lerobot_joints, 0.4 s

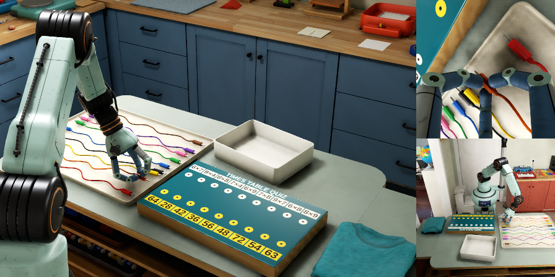R joints -32 43 92 -39 57 -38, 451 170 825, 6 -49 -87, -12 86 -50, 11, tips 0 -12 131, 13 6 131, -12 7 131. Torso joints 249. Base. Camera -496 -724 1669, 71 50 -49, 57 -82 -2
{"j1.pos": -32.1, "j2.pos": 43.2, "j3.pos": 92.4, "j4.pos": -38.5, "j5.pos": 57.3, "j6.pos": -38.3, "grip.pos": 8, "thumb_x.pos": 0.0, "thumb_y.pos": -12.4, "thumb_z.pos": 131.2, "index_x.pos": 12.6, "index_y.pos": 6.0, "index_z.pos": 130.5, "middle_x.pos": -12.5, "middle_y.pos": 7.1, "middle_z.pos": 130.8, "t1.pos": 248.5, "forward.pos": 0.0, "left.pos": 0.0, "turn_left.pos": 0.0}

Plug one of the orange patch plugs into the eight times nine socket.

{"j1.pos": -32.1, "j2.pos": 42.7, "j3.pos": 92.4, "j4.pos": -38.3, "j5.pos": 57.8, "j6.pos": -38.6, "grip.pos": 0, "thumb_x.pos": 0.0, "thumb_y.pos": -12.3, "thumb_z.pos": 130.9, "index_x.pos": 3.6, "index_y.pos": 5.9, "index_z.pos": 125.6, "middle_x.pos": -3.5, "middle_y.pos": 5.1, "middle_z.pos": 124.8, "t1.pos": 248.6, "forward.pos": 0.0, "left.pos": 0.2, "turn_left.pos": 0.0}
